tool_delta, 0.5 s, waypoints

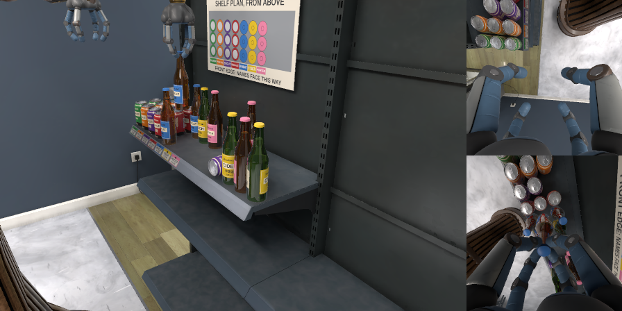R -207 145 1393, 0 100 0, 88 0 -47, 19, tips 0 -19 177, 18 0 178, 0 20 178, -20 0 178. L -613 98 1545, 0 100 0, -7 0 -100, 100, tips 0 60 179, 59 0 179, 0 -60 179, -59 0 179. Base. Camera 502, 0 38 92, 100 -1 0

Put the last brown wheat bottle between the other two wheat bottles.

R500501608500500500485t500526482i461501470m500461471r540500470 L500501502500500500501t500499500i500500500m500500500r500500500 B500500500
